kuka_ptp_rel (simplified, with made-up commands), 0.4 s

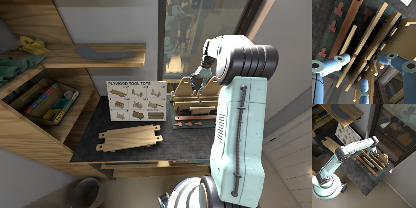R joints 32 34 68 3 73 -14, 500 -314 243, 0 0 -100, 95 -32 0, 58, tips 0 -38 147, 32 18 146, -32 18 146. Torso joints 302. Base. Camera 45 180 696, 65 -25 -72, -37 -93 0

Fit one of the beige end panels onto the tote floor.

PTP_REL {A1 -4.93, A2 8.33, A3 -23.50, A4 -0.47, A5 11.73, A6 5.82}
GRIP(58.7)
